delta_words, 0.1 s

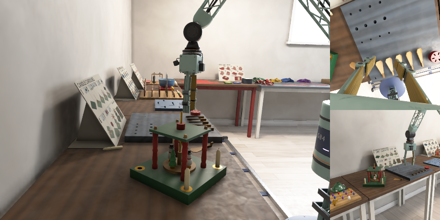R 123 243 1144, 0 100 -2, 39 2 92, 76. Camera 381, 1 22 97, 100 -3 0

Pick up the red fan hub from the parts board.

R right 14 down 3 away 55 tipaway 1 ccw 7
